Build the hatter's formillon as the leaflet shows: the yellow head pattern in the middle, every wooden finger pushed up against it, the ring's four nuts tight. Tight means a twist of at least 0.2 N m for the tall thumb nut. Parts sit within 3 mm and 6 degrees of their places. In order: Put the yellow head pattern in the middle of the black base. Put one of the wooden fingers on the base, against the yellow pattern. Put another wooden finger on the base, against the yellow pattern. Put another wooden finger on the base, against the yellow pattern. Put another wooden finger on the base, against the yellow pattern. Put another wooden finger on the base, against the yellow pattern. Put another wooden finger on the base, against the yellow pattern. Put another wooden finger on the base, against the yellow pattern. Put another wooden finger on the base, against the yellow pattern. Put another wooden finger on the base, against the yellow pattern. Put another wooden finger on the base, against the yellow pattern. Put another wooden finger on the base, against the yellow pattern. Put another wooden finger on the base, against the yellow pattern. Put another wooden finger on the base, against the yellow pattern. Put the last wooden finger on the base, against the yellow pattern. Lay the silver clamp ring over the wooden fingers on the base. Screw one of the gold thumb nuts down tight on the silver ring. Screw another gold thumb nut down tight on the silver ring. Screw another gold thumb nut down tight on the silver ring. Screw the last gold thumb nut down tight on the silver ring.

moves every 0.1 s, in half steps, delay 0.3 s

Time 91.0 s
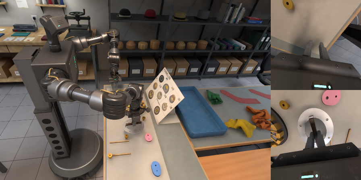C538 R512702422500600499524499403012e491608375 L469706518500600500408500460024e462605570

R496496625502504499500e517506613
R496496625502506499500e508502615
R493496615
R493498600500504500500
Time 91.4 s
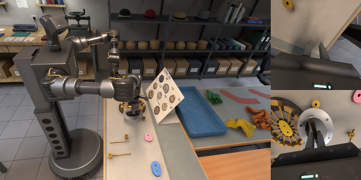C538 R511702450500600499521499402012e496609400 L468706518500600500408500460024e462605570

R495502566
R498506534
R501510511
R502514499
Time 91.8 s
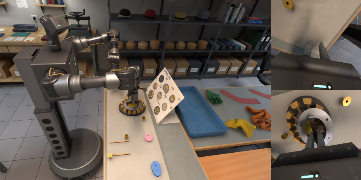C538 R510702473500600499518500402012e496610420 L468706519500600500408500460024e462605570

hold
hold
hold
hold
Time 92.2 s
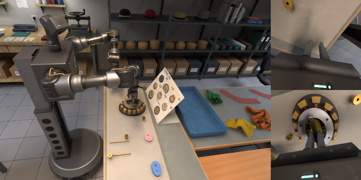C538 R510705476500600500518500402012e496612421 L468706518500600500408500460024e462605570

hold
hold
hold
R497498499
hold
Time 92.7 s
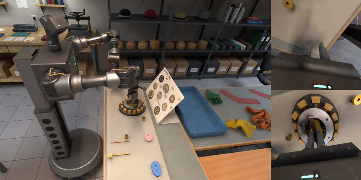C538 R510705476500600500518500402012e496612421 L468706518500600500408500460024e462605570

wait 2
R500500500
R500504500
R498506501
R498508501
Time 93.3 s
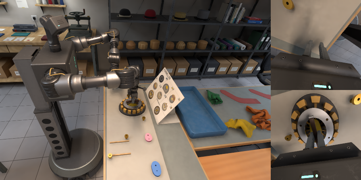C538 R510705475500600500518500402012e496613421 L468706518500600500408500460024e462605570

R499508498
R499508498
R500508500
R500510500
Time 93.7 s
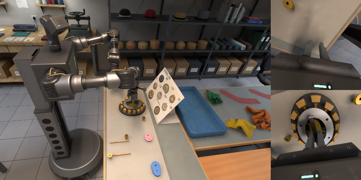C538 R510708476500600500518500402012e496614422 L468706518500600500408500460024e462605570

R498508501
R498508501
R500506500
R500502500
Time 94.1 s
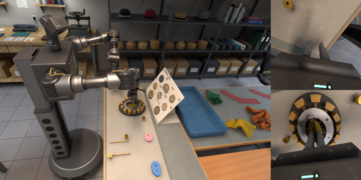C538 R510710475500600500518500402012e496616422 L468706518500600500408500460024e462605570

hold
hold
R497502499500500500512
hold
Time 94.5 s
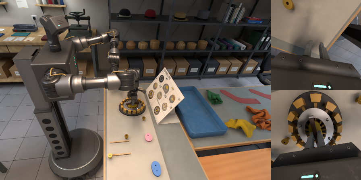C538 R510712475500600500518500402012e496617422 L468706518500600500408500460024e462605570

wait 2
R500494500
R500476500
R502458499
R503454497500496500500
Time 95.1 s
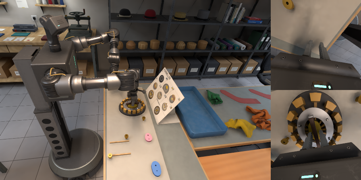C538 R510712475500600500518500402024e496617422 L468706518500600500408500460024e462605570

R508462488500486500511
R524478465500464500500
R542494437500438500500
R558500414500414500500e500472447
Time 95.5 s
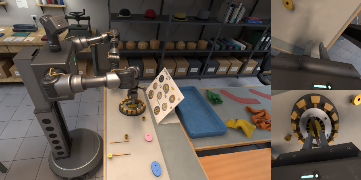C538 R511703474500600500522500402026e496611420 L468706519500600500408500460024e462605570

R566500404500402500500
R567498401500398500500
R560502411500404500500
R544514434500430500500e500508467
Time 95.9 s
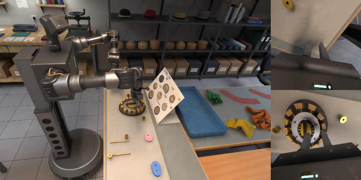C538 R522702458500600500572500431035e496605409 L468706518500600500408500460024e462605570

R529528458500456500500e503526479
R513542481500478500500
R502542495
R499524503
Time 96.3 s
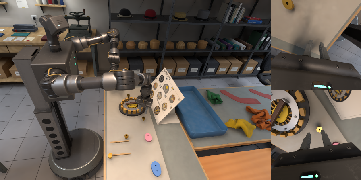C538 R531704444500600500597500474035e496606401 L468706518500600500408500460024e462605570

R498508501
hold
hold
R501514502
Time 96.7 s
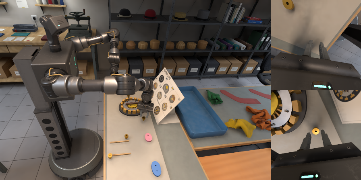C538 R533711442500600500598500480035e497610402 L468706518500600500408500460024e462605570

R499526503
R499526503e503530501
R500518500500500500484e502526495
R499510498e501514497
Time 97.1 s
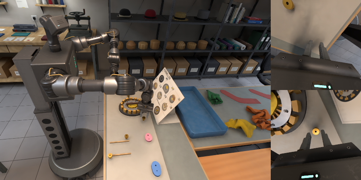C538 R532713442500600500598500480035e497612402 L468706518500600500408500460024e462605570

Re500502500
hold
R500496500
R500478500500500500492
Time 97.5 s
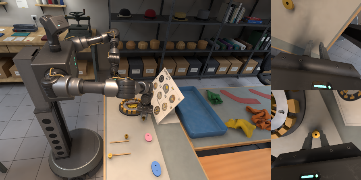C538 R532716443500600500598500480024e497616402 L468706518500600500408500460024e462605570

R500454500
R495426502500494500500
R486412508500482500500
R469428523500456500500
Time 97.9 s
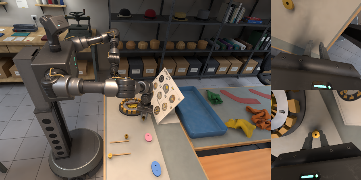C538 R532712443500600500598500480024e497613401 L468706518500600500408500460024e462605570

R451458533500430500500
R440484543498412501500
R434496548498402501500
R429500548500398500500
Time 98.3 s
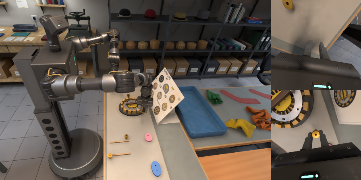C538 R528698446500600501600500503024e495601400 L468706518500600500408500460024e462605570

R431498547501400502500
R436498542501408502500
R445502538500420500500
R462512528500446500500
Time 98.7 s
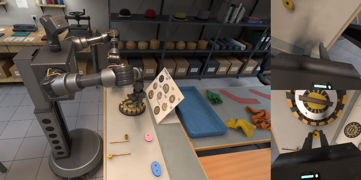C538 R512697457500600500566500576024e494595407 L468706519500600500408500460024e462605570

R480522514501470502500
R493534503501488502500
R498540501
R500528500
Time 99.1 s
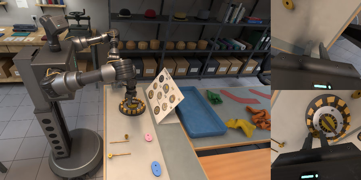C538 R503699463500600500530500596024e494595412 L468706519500600500408500460024e462605570

hold
hold
hold
R500500500500498500500
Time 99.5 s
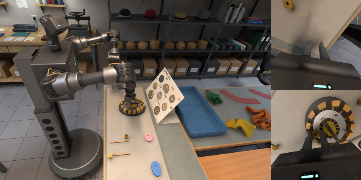C538 R503705463500600500526500596024e495599413 L468706518500600500408500460024e462605570

R502504499500490500500
R502506499500480500500
R502508499500476500500
R500510500500476500500
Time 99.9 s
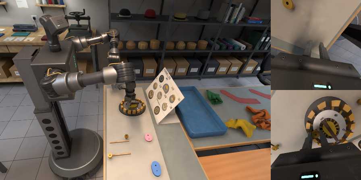C538 R503705463500600500525500597024e495599414 L468706518500600500408500460024e462605570

R500510500500484500500
R499510498
R499508498
R500506500
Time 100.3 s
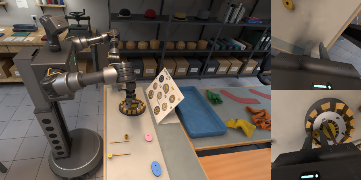C538 R503707463500600500509500600024e495600414 L468706519500600500408500460024e462605570

R499502498
hold
hold
R499502498500550500500e501506502
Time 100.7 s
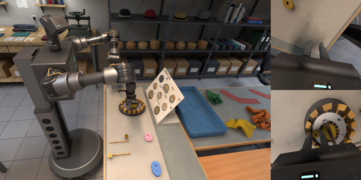C538 R504708463500600501508500600024e495601415 L468706519500600500408500460024e462605570

R499502498500600500500
R499502498500622500500
R499502498500622500500
R499502498500622500500
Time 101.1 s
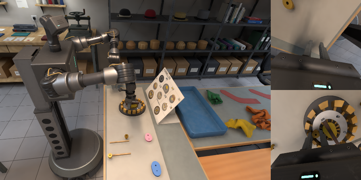C538 R504708463500600501542499591024e495602414 L468706519500600500408500460024e462605570

R499502498500624500500
R499502498500624500500
R499502498500622500500e503522492
R499502498500622500500
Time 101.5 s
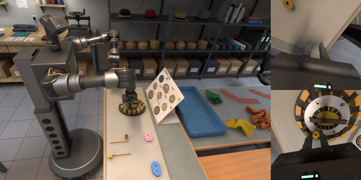C538 R503708463501600500597499524024e496608411 L468706519500600500408500460024e462605570

R499502498500624500500
R499502498500622500500
R499502498500620500500e501514497
R499502498500622500500e500496500
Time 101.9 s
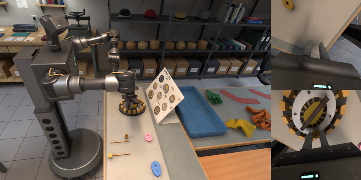C538 R503708463500600500579500439024e497613409 L468706519500600500408500460024e462605570

R499502498500622500500
R499502498500622500500e500500500
R499502498500622500500
R499502498500622500500e501506497
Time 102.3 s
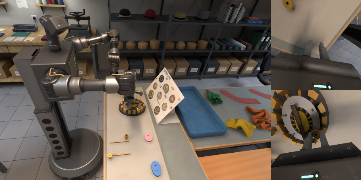C538 R503708463500600500491500400024e497614408 L468706519500600500408500460024e462605570

R499502498500622500500e500496500
R499502498500620500500
R499502498500620500500e500498500
R499502498500622500500e500494500
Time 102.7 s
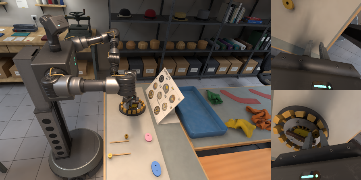C538 R503709463500600500416500445024e497614409 L468706519500600500408500460024e462605570

R499502498500622500500e500502500
R499502498501620502500e499502503
R499502498501622502500
R499502498500622500500
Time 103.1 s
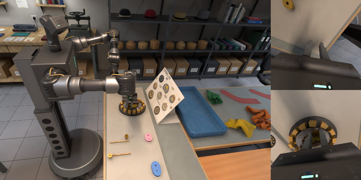C538 R503709463500600500402500521024e497614409 L468706519500600500408500460024e462605570

R499502498500614500500e502520490
R499502498501570502500
R499502498500526500500
R499502498500506500500
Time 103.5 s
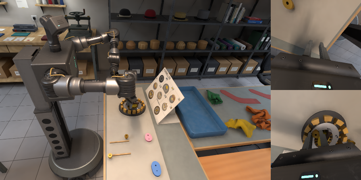C538 R504709463500600500453500588024e497617408 L468706518500600500408500460024e462605570

hold
hold
R500500500500500500500
hold
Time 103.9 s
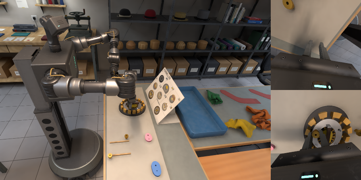C538 R504709463500600500464500593024e497617407 L468706518500600500408500460024e462605570

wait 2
R499500498500450500510
R499502498500398500508
R499502498498380501500e499476507
R500500500500380500500
R500498500500380500500
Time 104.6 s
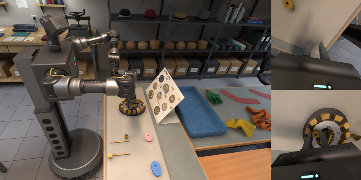C538 R503709463500600500433500574030e497616408 L468706519500600500408500460024e462605570

R500498500500378500500e497474512
R500500500500380500500
R500498500500378500500
R498500501500380500500e496478515
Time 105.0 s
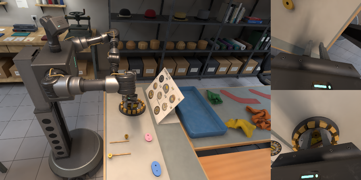C538 R503709463500600500400500495032e497611410 L468706518500600500408500460024e462605570

R500498500500380500500
R500500500500382500500e495474513
R500500500500380500500
R500500500500378500500
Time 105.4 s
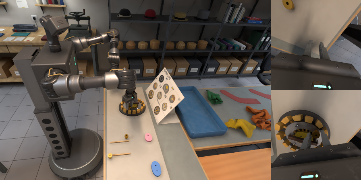C538 R503709463500600500451500413032e496606412 L468706518500600500408500460024e462605570

R500498500500380500500e497490503
R500500500500380500500
R500500500500380500500e500500500
R500498500500378500500
